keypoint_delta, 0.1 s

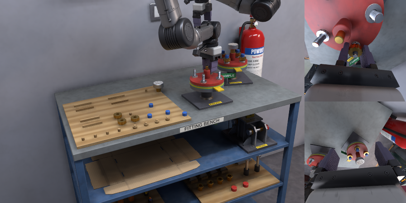R 240 317 1628, 7 99 14, 61 -16 78, 94. L 234 474 1358, 0 100 0, -56 0 83, 32. Base. Camera 609, -2 42 91, 100 6 0

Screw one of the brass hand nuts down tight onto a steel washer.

L500500500510500492490500508 B500500500
